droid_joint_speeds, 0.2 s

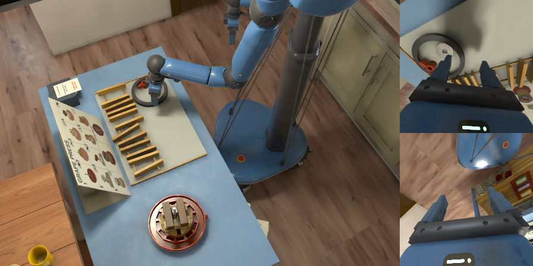R joints 0 -43 132 0 -89 0, 176 -215 889, 0 0 -100, 0 100 0, 94. L joints -6 7 92 0 -93 3, 500 169 881, 11 0 -99, 6 100 0, 67. Torso joints 782. Base. Camera 206 1213 2355, 5 -51 -86, -100 -7 -2

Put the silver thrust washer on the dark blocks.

[-0.01, -0.01, 0.00, 0.00, 0.00, 0.01, 0.00, -0.39, 0.37, -0.73, 0.01, 0.14, -0.66, 0.29, 0.000, 0.000, 0.000, 0.00]
